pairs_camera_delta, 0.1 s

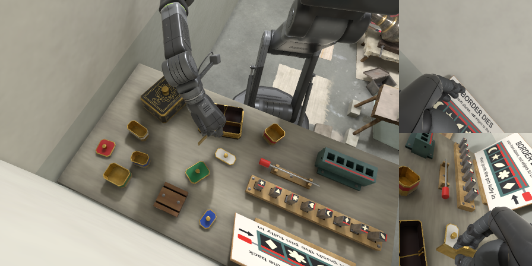R 41 -14 746, 4 42 91, 66 67 -34, 0, tips 15 39 124, 24 52 125, 6 54 125, -10 42 56, -22 42 51. L 610 67 508, -99 10 -9, -13 -89 44, 96, tips 15 12 123, 21 -106 124, 4 -106 125, -13 -107 122, -28 -104 102. Base. Camera 1580, 3 -40 -91

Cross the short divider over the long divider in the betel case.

R: position x=+14 y=-21 z=+11 rotation rx=+0.6 ry=-2.9 rz=-8.0 thumb thumb_x=+2 thumb_y=+10 thumb_z=-3 index index_x=-2 index_y=-6 index_z=-3 middle middle_x=+0 middle_y=-4 middle_z=-2 ring ring_x=+0 ring_y=+0 ring_z=+1 little little_x=+0 little_y=+0 little_z=+0 | L: position x=+0 y=+0 z=+0 | base forward=+0 left=+0 turn_left=+0.0
